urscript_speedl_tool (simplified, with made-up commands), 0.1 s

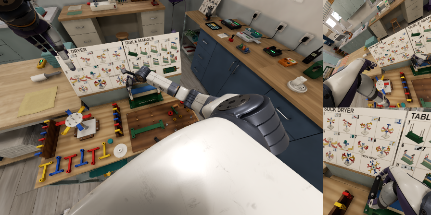R -243 570 554, -50 85 -16, -31 0 95, 48, tips 15 5 124, 15 91 125, 7 45 63, -10 42 56, -22 42 51. L -317 214 334, 0 100 0, 63 0 -78, 96, tips 15 12 123, 21 -106 124, 4 -106 125, -13 -107 122, -28 -104 102. Base. Head -39 57. Camera 782, 0 84 54, 100 0 0

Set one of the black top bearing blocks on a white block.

right: speedl(in_tool([-0.093, 0.001, 0.149, 0.00, 0.00, 0.00]), a=5)
right: rq_move(170)
right: set_thumb([0.000, 0.000, 0.000])
right: set_index([0.000, 0.000, 0.000])
right: set_middle([0.000, 0.000, 0.000])
right: set_ring([0.000, 0.000, 0.000])
right: set_little([0.000, 0.000, 0.000])
left: speedl(in_tool([0.000, 0.000, 0.000, 0.00, 0.00, 0.00]), a=5)
left: rq_move(0)
left: set_thumb([0.000, 0.000, 0.000])
left: set_index([0.000, 0.000, 0.000])
left: set_middle([0.000, 0.000, 0.000])
left: set_ring([0.000, 0.000, 0.000])
left: set_little([0.000, 0.000, 0.000])
set_base([0.000, 0.000, 0.00])
set_head([0.00, 0.00])
